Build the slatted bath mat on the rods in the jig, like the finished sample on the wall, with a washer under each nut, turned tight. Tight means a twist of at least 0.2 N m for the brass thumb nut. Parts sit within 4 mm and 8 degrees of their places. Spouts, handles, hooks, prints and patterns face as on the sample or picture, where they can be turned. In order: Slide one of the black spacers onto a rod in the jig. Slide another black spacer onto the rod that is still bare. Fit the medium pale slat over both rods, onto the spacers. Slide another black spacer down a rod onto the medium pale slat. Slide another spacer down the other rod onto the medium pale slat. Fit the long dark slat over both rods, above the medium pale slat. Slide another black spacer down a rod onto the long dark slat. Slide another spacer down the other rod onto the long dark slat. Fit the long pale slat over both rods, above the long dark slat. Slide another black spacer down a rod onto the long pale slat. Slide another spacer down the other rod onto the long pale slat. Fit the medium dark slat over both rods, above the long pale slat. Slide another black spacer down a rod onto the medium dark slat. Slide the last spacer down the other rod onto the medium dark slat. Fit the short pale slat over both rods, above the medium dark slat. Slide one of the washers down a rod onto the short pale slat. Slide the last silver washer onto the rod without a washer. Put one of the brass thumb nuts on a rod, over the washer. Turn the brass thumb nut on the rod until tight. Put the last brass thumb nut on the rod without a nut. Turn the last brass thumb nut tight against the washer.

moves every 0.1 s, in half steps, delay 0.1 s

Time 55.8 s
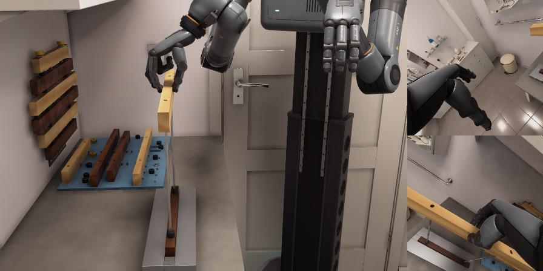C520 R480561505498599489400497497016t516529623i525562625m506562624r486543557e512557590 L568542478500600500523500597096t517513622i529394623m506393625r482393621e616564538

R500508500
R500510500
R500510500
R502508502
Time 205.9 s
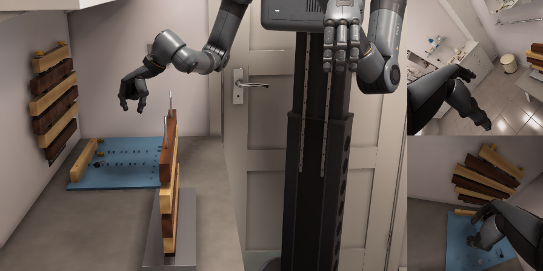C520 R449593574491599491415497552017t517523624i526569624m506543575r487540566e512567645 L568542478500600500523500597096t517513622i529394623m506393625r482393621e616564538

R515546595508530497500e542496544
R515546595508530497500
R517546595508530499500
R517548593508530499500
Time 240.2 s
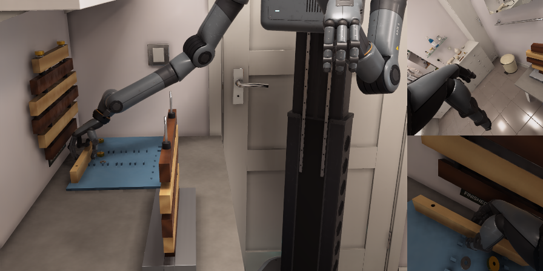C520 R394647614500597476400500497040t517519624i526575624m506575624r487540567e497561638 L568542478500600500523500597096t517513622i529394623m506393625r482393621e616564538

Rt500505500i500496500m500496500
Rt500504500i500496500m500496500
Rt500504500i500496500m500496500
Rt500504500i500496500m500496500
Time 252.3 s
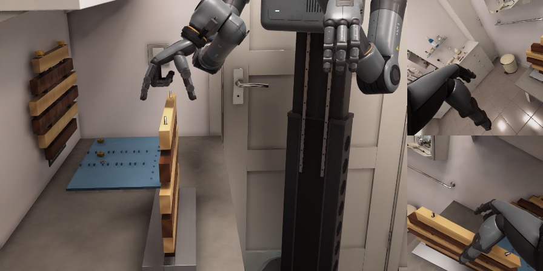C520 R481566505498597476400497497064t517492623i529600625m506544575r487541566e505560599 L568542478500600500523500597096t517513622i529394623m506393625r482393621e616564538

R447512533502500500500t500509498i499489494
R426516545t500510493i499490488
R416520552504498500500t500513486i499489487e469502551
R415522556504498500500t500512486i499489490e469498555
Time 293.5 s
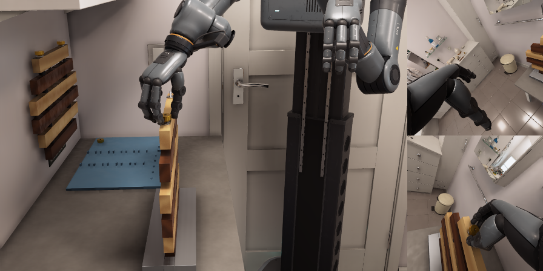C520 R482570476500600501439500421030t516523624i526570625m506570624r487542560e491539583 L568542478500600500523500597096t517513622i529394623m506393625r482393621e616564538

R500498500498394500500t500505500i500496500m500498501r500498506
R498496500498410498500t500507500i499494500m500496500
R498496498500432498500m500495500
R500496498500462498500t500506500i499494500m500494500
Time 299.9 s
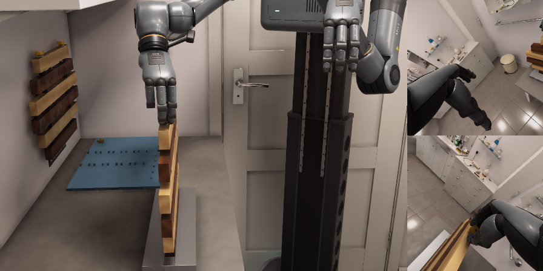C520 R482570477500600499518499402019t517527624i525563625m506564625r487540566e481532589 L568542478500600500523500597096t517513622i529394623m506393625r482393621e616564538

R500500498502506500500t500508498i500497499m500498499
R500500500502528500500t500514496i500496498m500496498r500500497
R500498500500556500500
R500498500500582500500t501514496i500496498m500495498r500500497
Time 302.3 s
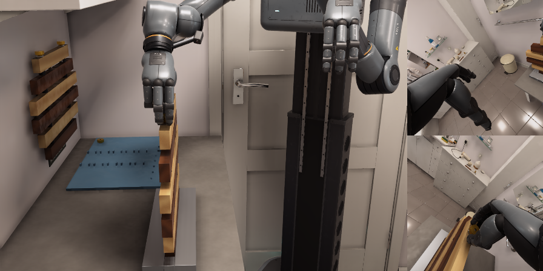C520 R482570477499600500507500400023t517527624i525566625m506567625r487540567e481534590 L568542478500600500523500597096t517513622i529394623m506393625r482393621e616564538

Rt500500499i499493500m500495500
Ri499493499m500499500
R500498500500506500500t500508498i500497499m500498499r500500499
R500500500500530500500t501514497i500497498m500497498r500500497
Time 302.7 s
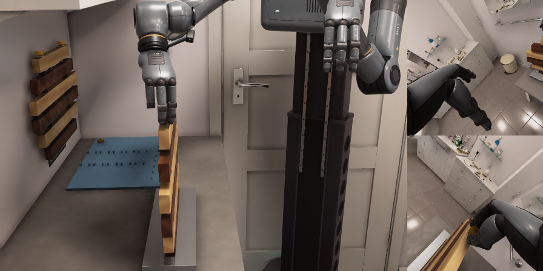C520 R482570476500600500518500402020t517525624i525561625m506563625r487540567e480532589 L568542478500600500523500597096t517513622i529394623m506393625r482393621e616564538

R500500500500556498500t501518496i500495498m500495498
R502498500500580498500r500500497
R502500498500600500500i499493498m500494498r500500497
R502500498500608500500t502513497m500492497r500500497
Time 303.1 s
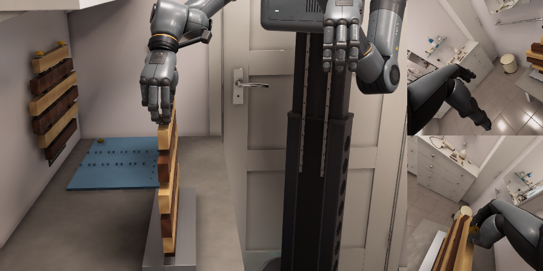C520 R482570477501600500470500405017t516530624i525562625m506565625r487540563e483536589 L568542478500600500523500597096t517513622i529394623m506393625r482393621e616564538

R502500500502608500500r500500497e553502447
R502500500502608502500
R500500502502606502500t503514496r500501497
R502500502502592502500
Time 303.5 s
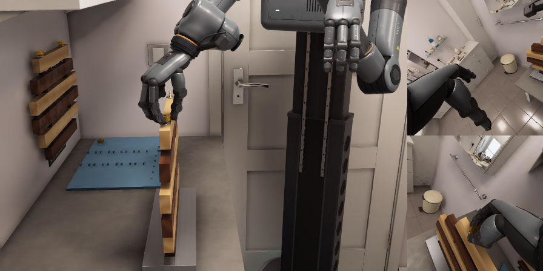C520 R482570476501600499410500457017t516529624i525562625m506564625r487540560e494537579 L568542478500600500523500597096t517513622i529394623m506393625r482393621e616564538

R502502504502570502500
R502502504500538502500m500493497r500501499
R500500504500512500500
hold
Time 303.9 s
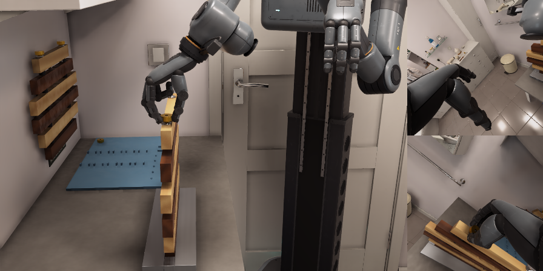C520 R482570476499600499400499499017t517529624i525562625m506564624r487541558e506532567 L568542478500600500523500597096t517513622i529394623m506393625r482393621e616564538

R498502504502500500500t501514496r500501499
hold
hold
R502498502500500500500
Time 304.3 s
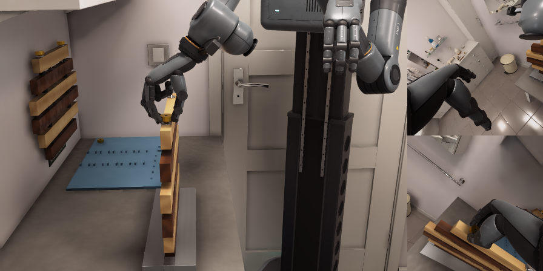C520 R482570476500600499400499499017t517529624i525562625m506564624r486543557e506532567 L568542478500600500523500597096t517513622i529394623m506393625r482393621e616564538

hold
hold
hold
hold
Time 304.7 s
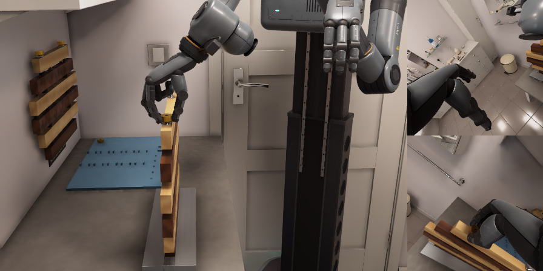C520 R482570476499600499400499499017t517529624i525562625m506564624r486543557e507531567 L568542478500600500523500597096t517513622i529394623m506393625r482393621e616564538

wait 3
Rt501513497
R500500502t500506499i500497499m500497499
R500502504500494500500t500499500i500501500m500501500
R500500504500470500500
R498500504500444500500t500499500i500501500m500502500
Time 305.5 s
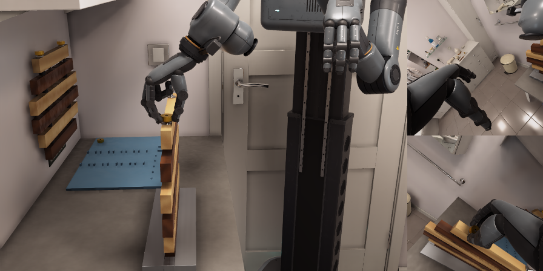C520 R482570476499600499400499497019t517528624i525563625m506565624r486543557e506532567 L568542478500600500523500597096t517513622i529394623m506393625r482393621e616564538

R496500502500418498500t500498500i500502500m500502500
R498500502500400498500t500497500i500503500m500503500e432524571
R500498502498394500500t499495499i501507499m500505500r500499504
R500498500498392500500t499497499i501505499m500503500r500499505
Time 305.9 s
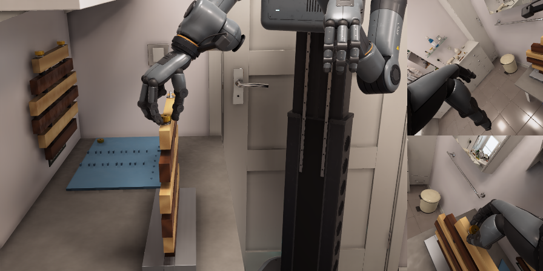C520 R482570476500600500418500443024t517526624i525566625m506567624r486543557e494538580 L568542478500600500523500597096t517513622i529394623m506393625r482393621e616564538

R500498500500390500500r500499505
R502498500498394500500t500505500i500496500m500497500r500499507
R500496498498410498500m500495500
R500496498498430498500m500495500
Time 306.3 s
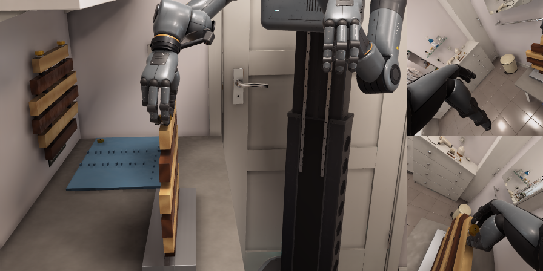C520 R482570477499600501485500401029t517524623i526570624m506570624r487541563e483536589 L568542478500600500523500597096t517513622i529394623m506393625r482393621e616564538

R500496498498462498500t500504500i500495500m500495500
Rt500499500m500495500
Ri500495500m500495500
R500500500500506500500i500495500m500500499
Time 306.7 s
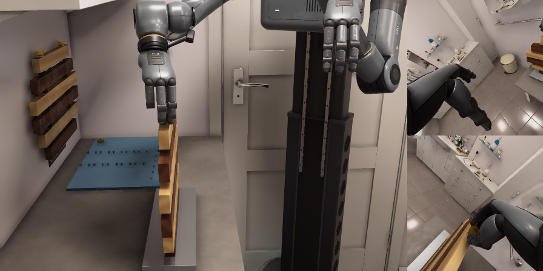C520 R482570477500600500518500402021t517526624i525564625m506564625r487541567e481532589 L568542478500600500523500597096t517513622i529394623m506393625r482393621e616564538

R500500500502528500500i500495500m500501499
R500500500502556500500t500503499i500499499m500498499
R500500502500582500500t500508499i500498499m500495499r500500499
R500500502500598500500t501512497i500496498m500492498r500500497e529524485
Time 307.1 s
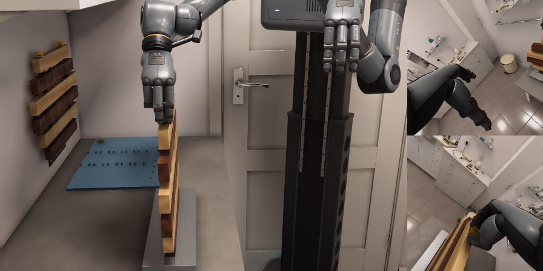C520 R482570476500600500496500400020t517526623i525560625m506564624r487541567e482535589 L568542478500600500523500597096t517513622i529394623m506393625r482393621e616564538

R502502502500606500500t501512497i500494498m500490496
R500502502500610500500m500489496r500500497
R500502502502610500500r500500497
R500502504502606502500r500500497
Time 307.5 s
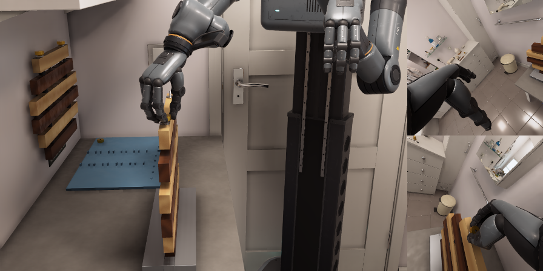C520 R482570476501600499426500432017t518529623i525560624m506564625r487541564e492539582 L568542478500600500523500597096t517513622i529394623m506393625r482393621e616564538

R503502506502590502500r500500497e562468434
R503502506502568502500t500508498i500496499m500493498
R501502506502538500500t500503500i500499500m500498500r500500501
R501502506502508500500t499500500i500501500m500501500
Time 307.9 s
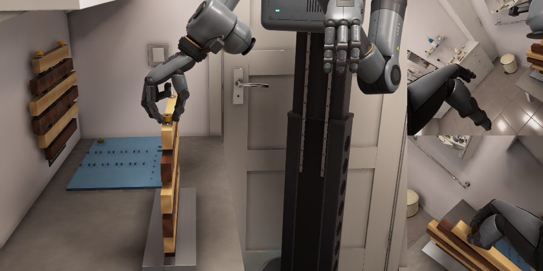C520 R482570475500600499400500493017t518528623i525560624m506563625r487541560e505533569 L568542478500600500523500597096t517513622i529394623m506393625r482393621e616564538

R499502506502474500500t500499500i500502500m500502500
R496502504502444500500t500499500i500502500m500502500
R496500504500416500500t500498500i500502500m500503500
R498500504500398500500t500496500i500503500m500504500e426524573
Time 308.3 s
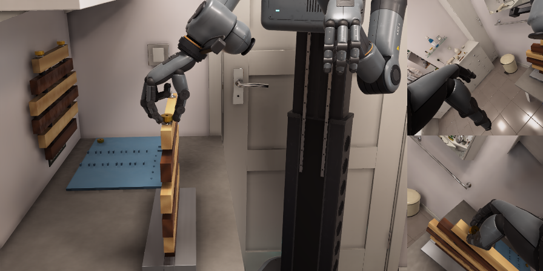C520 R482570476499600500402499478021t518526624i525563624m506565625r487541562e502535572 L568542478500600500523500597096t517513622i529394623m506393625r482393621e616564538

R500500502500392500500i500503499
R500498502500390498500
R500498502500390498500t499501500i500504500m500502500r500500502
R500498500500392500500t499504500i500500501m500496500r500499505
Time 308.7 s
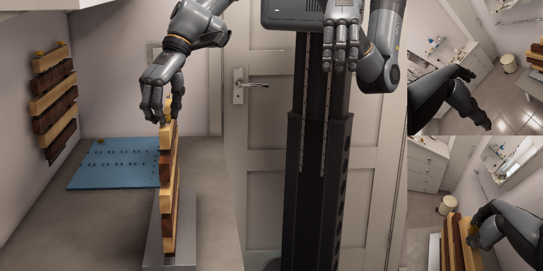C520 R482570477500600500447500415028t518523623i525566624m506569625r487541562e488538586 L568542478500600500523500597096t517513622i529394623m506393625r482393621e616564538

R500498498498408500500t499506500i500498501m500494500
R500496498498430498500t499505500i500496500r500500503
R500498500498460498500t500505500i500495500m500494499
Rt500499500i500495500m500499499
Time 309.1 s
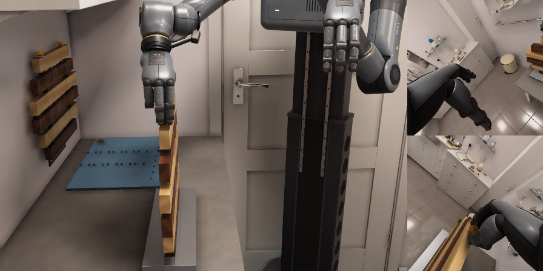C520 R482570477499600500512500401022t517527624i525565625m506565625r487540566e481533589 L568542478500600500523500597096t517513622i529394623m506393625r482393621e616564538

Ri500495500
R500500500500506500500
R500500500502530500500t500508498i500498499m500496499r500500499
R500500500502556500500t500513497i500497498m500494498r500500497
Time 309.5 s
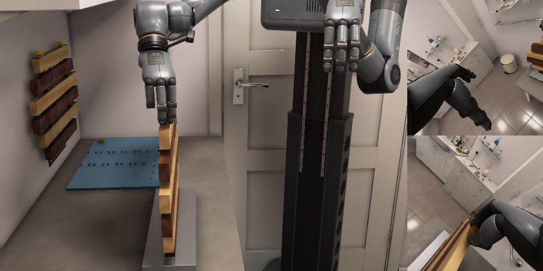C520 R482570476500600499516499401021t517525624i525561625m506564624r487540567e481532589 L568542478500600500523500597096t517513622i529394623m506393625r482393621e616564538

R500500500500580500500t501513497
R502500500500598500500i500496499m500494498r500500497
R502500500500608500500t502512497m500493498r500500497e543516464
R502500500500610500500t501513497i499494498m500491497r500500497
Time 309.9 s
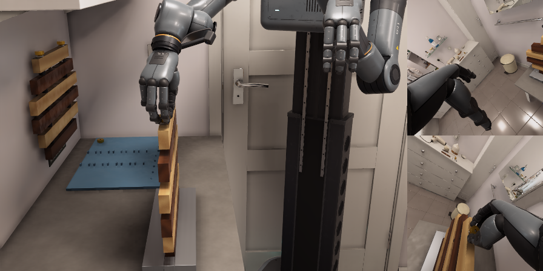C520 R482570476500600500460500408017t517529623i525562624m506564625r487540564e486537588 L568542478500600500523500597096t517513622i529394623m506393625r482393621e616564538

R502500500502608502500r500500497
R500500502502606502500r500500497
R502502504502590500500
R502502504502568500500r500501498
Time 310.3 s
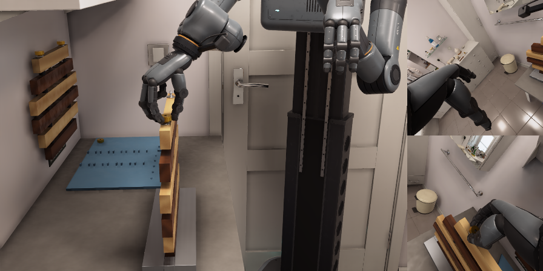C520 R482570476500600499406500467017t517529623i525561624m506564625r487540560e499536574 L568542478500600500523500597096t517513622i529394623m506393625r482393621e616564538

R502500504502538502500
R500500504502514502500
Rr500501499
hold
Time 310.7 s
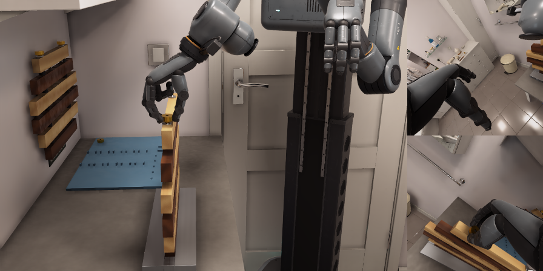C520 R482570476499600500400499500017t517528624i525561624m506563625r487541558e507532567 L568542478500600500523500597096t517513622i529394623m506393625r482393621e616564538

hold
hold
R502498502500500500500
R500498502
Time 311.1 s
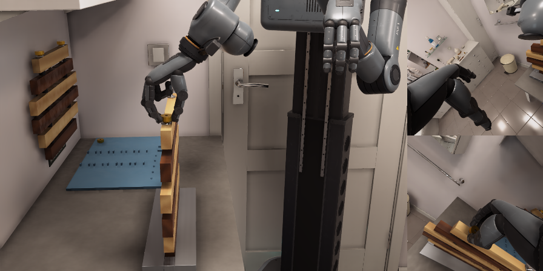C520 R482570476499600500400499500017t517528624i525561624m506563625r487542557e507531567 L568542478500600500523500597096t517513622i529394623m506393625r482393621e616564538

hold
hold
hold
hold
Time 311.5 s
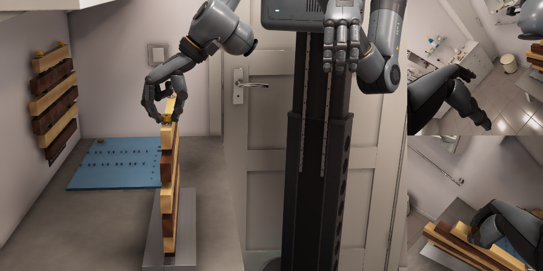C520 R481570476499600500400499500017t517528624i525561624m506563625r487542557e507531567 L568542478500600500523500597096t517513622i529394623m506393625r482393621e616564538

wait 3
Rt501512497i500495499r500501499
R500500504500498500500t501506499i500498500m500496499
R500500504500492498500t500499500i500500499m500500501r500499500
R500500504500470498500i500501500m500501500r500499501
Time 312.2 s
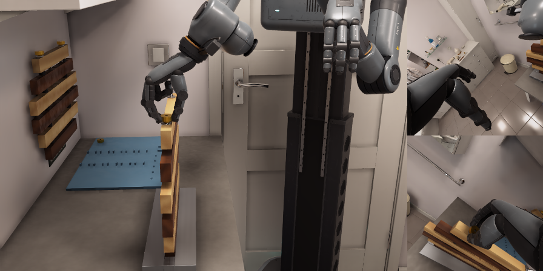C520 R482570476499600500400499498018t518528624i525561625m506564625r486543556e507532567 L568542478500600500523500597096t517513622i529394623m506393625r482393621e616564538

R500500504500446500500t499499500i500502500m500502500
R498500502498420500500t499498500i500502500m500503499
R498500502498400498500t499497500i500502500m500503500e430526571
R500498502500392500500t500496500i501505500m500504500r500499504
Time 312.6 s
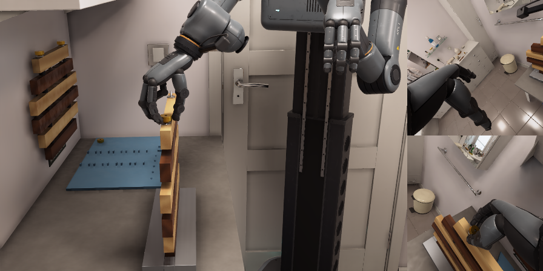C520 R482570476500600500412500452023t517525624i525565624m506566625r487542557e499538576 L568542478500600500523500597096t517513622i529394623m506393625r482393621e616564538

R500498502500392500500t500498500i501505500r500499505
R500498500498392498500r500499505
R500498498498394498500t500505500i500497500m500496500r500499506
R500498498498410498500t500507500m500494500
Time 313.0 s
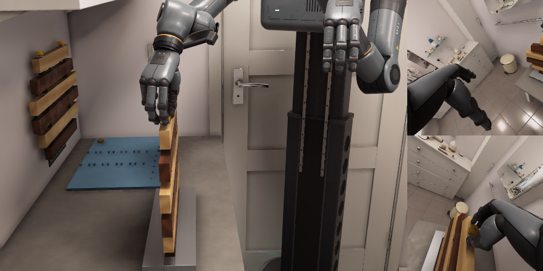C520 R482570477499600501476500403030t517523624i526570624m506569625r487541563e486538588 L568542478500600500523500597096t517513622i529394623m506393625r482393621e616564538

R500496498498432498500i500496500m500494500
R500496500498462498500t500503500i500495500m500494500
Rt500500499m500499499
R500498498500500500500i500495500m500500499
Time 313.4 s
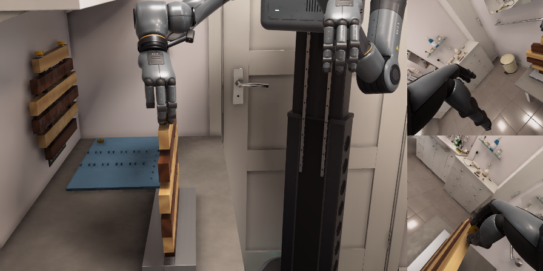C520 R482570477500600499518499402020t518527624i525564625m506564626r487540566e481533589 L568542478500600500523500597096t517513622i529394623m506393625r482393621e616564538

R500498498502506500500t499504499i500499500m500497499
R500500500500528500500t500510498i500499499m500495499r500500499
R500500500500556500500t500514497i500498498m500494498r500500497
R502500500500582500500t501513497i500497499m500494498
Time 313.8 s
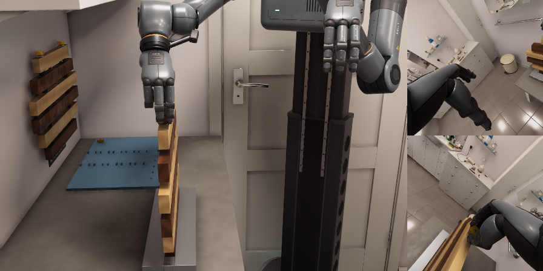C520 R482570477500600500503500400019t517527624i525562624m506563625r487540566e482534589 L568542478500600500523500597096t517513622i529394623m506393625r482393621e616564538

R502500500500600500500t502513497i500496499m500493497r500500497
R502500498500606500500t502514497i500495499m500491497r500500497e543514464
R502502500502608500500i500494498r500500497
R500502500502610500500r500500497
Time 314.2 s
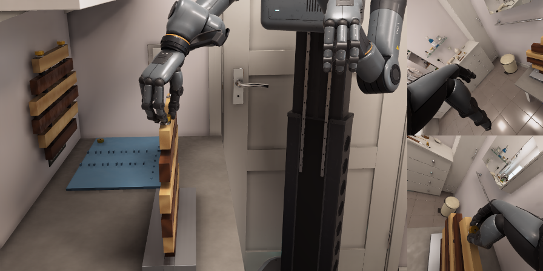C520 R482570476501600500434500425017t517529624i525562624m506563625r487540562e489539586 L568542478500600500523500597096t517513622i529394623m506393625r482393621e616564538

R500502500502606502500m500491496r500500497
R502502502502590502500t502514496
R504502504502570500500t501511497i500496499m500493497
R502502504502538500500t500504499i500499500m500498500r500500501
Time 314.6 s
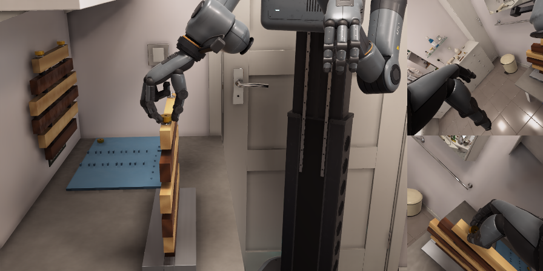C520 R482570476500600499401500488017t517529624i525562624m506563625r487540558e503535571 L568542478500600500523500597096t517513622i529394623m506393625r482393621e616564538

R500502502502506502500t500499500i500501500m500501500
R498500502500472500500t500499500i500501500m500502500e472514521
R498500502500444500500t500498500i500502500m500502500
R496502502500418500500t500498500i500502500m500502500
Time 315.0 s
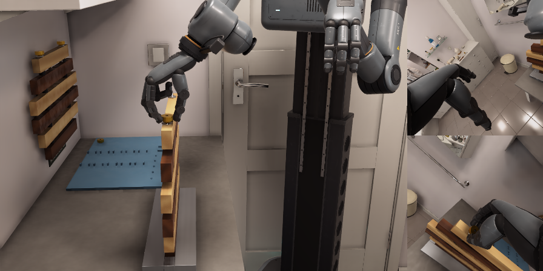C520 R482570476500600500401500484021t518527624i525564624m506565625r487540560e505533569 L568542478500600500523500597096t517513622i529394623m506393625r482393621e616564538

R498500502500400500500t500495500i501505500m500506500r500500501
R500498502500394498500t500497500i501506500m500505500r500500504e432512569
R500496502500392498500i500504501m500503500r500500505
R500498500498390500500i500501500r500500505
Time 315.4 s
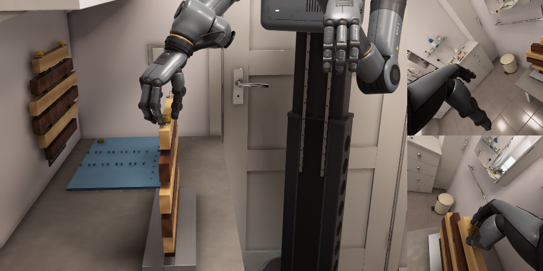C520 R482570476500600501439501421031t517523624i526570624m506570625r487540562e491539583 L568542478500600500523500597096t517513622i529394623m506393625r482393621e616564538

R500498500498394500500t499506499i500498500m500496499r500500504
R498496498498410498500t499507500i499494500m500494500
R498496498498432498500i500495500
R500498498500462498500t500499500i500495500m500495500
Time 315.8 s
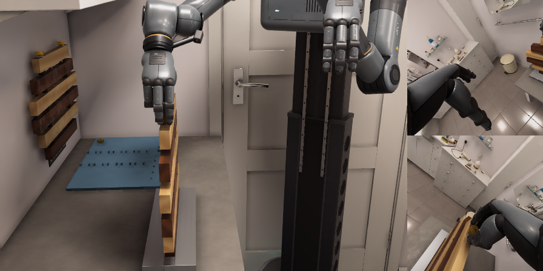C520 R482570477499600500507500400023t517527624i525566625m506566625r487540567e482534589 L568542478500600500523500597096t517513622i529394623m506393625r482393621e616564538

Ri499494500m500494500
Rm500499499
R500500500500506500500i499494500
R498500502500528500500t500506499i500499499m500497499
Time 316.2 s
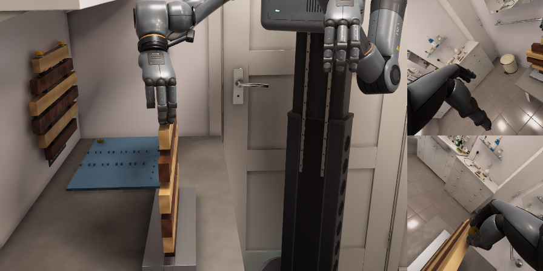C520 R482570476500600500517500402021t517524624i525561625m506563625r487540567e481532588 L568542478500600500523500597096t517513622i529394623m506393625r482393621e616564538

R498500502500556500500t501512498i500498499m500494499r500500498
R502500502500582500500t501513497i500497498m500493498r500500497
R502500500500600500500i500495498m500492497r500500497
R502500500500608500500t501511497i500494498m500490496r500500497
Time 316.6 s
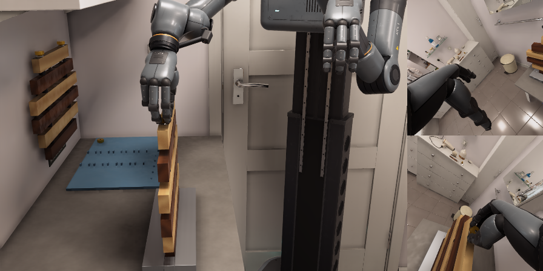C520 R482570476500600500470500405017t517529623i525561625m506564625r487540565e484536589 L568542478500600500523500597096t517513622i529394623m506393625r482393621e616564538

R500500502500610500500r500500497e552502449
R500500502502610500500r500500497
R500502504502606502500r500500497
R501502506502590502500r500500497
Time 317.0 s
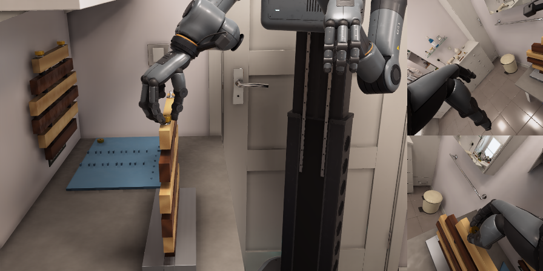C520 R482570475501600499409501458017t517529623i525561624m506563625r487540561e495538578 L568542478500600500523500597096t517513622i529394623m506393625r482393621e616564538

R503502506502570502500
R503502506502540500500t500512497r500501498
R501500506502514500500
hold
